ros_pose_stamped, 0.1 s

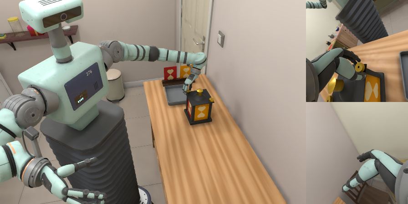R 447 -340 581, 61 74 -27, 77 -63 1, 81, tips 13 -10 103, 18 89 104, 3 90 105. L 308 545 177, -1 0 -100, 18 98 0, 34, tips 13 -16 105, 21 -63 106, 5 -62 105. Base. Camera 709 -502 1008, -41 65 -63, 87 49 -6
right_pose: {position: {x: 0.4467, y: -0.3402, z: 0.5814}, orientation: {x: -0.719, y: -0.342, z: -0.548, w: 0.257}}
right_gripper: {position: 0.0806}
right_thumb: {thumb_x: 0.0126, thumb_y: -0.0103, thumb_z: 0.1033}
right_index: {index_x: 0.0178, index_y: 0.0890, index_z: 0.1043}
right_middle: {middle_x: 0.0034, middle_y: 0.0896, middle_z: 0.1053}
left_pose: {position: {x: 0.3083, y: 0.5448, z: 0.1775}, orientation: {x: -0.088, y: -0.996, z: 0.000, w: 0.004}}
left_gripper: {position: 0.0344}
left_thumb: {thumb_x: 0.0127, thumb_y: -0.0158, thumb_z: 0.1047}
left_index: {index_x: 0.0205, index_y: -0.0631, index_z: 0.1056}
left_middle: {middle_x: 0.0054, middle_y: -0.0624, middle_z: 0.1051}
base: {forward: 0.0000, left: 0.0000, turn_left: 0.000}

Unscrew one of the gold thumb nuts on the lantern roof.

right_pose: {position: {x: 0.4465, y: -0.3400, z: 0.5815}, orientation: {x: -0.718, y: -0.342, z: -0.549, w: 0.257}}
left_pose: {position: {x: 0.3082, y: 0.5448, z: 0.1773}, orientation: {x: -0.086, y: -0.996, z: -0.001, w: 0.005}}
left_gripper: {position: 0.0326}
left_thumb: {thumb_x: 0.0128, thumb_y: -0.0178, thumb_z: 0.1047}
left_index: {index_x: 0.0200, index_y: -0.0611, index_z: 0.1056}
left_middle: {middle_x: 0.0054, middle_y: -0.0609, middle_z: 0.1051}
base: {forward: 0.0001, left: -0.0001, turn_left: 0.000}
